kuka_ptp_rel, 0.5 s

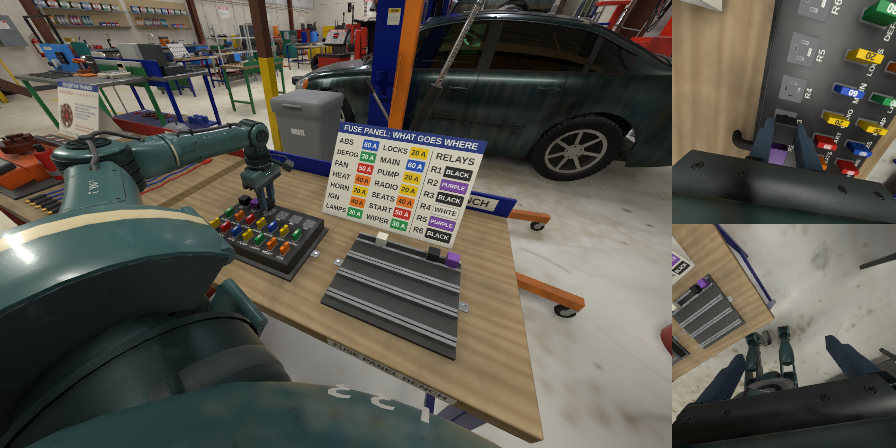R joints 153 34 -120 86 -42 105 -136, 393 -200 440, 0 0 -100, 0 -100 0, 110. L joints 92 87 -98 78 91 -85 -81, 373 607 82, -1 1 -100, -95 -32 1, 27. Torso joints 346. Base. Head 43 40. Camera 91 58 484, 56 52 -64, 68 -73 0

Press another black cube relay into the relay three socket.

R: PTP_REL {A1 -0.07, A2 -0.09, A3 0.00, A4 -0.10, A5 -0.01, A6 0.00, A7 -0.03}
L: PTP_REL {A1 -0.98, A2 -0.29, A3 -0.48, A4 -0.31, A5 0.31, A6 1.39, A7 -0.04}
L: GRIP(0.0)
